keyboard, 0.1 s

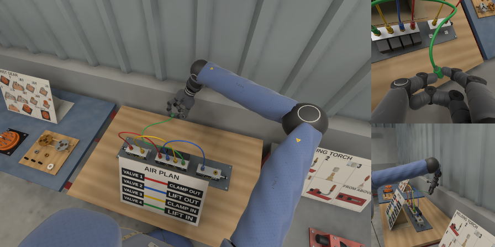R -64 861 628, -42 90 -9, -71 -26 66, 0, tips 0 -1 169, 15 27 177, -15 -25 119. Base. Camera 1063, -1 84 55, 100 1 0

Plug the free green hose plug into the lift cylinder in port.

> d20 r2 s18 k5 e3 j1
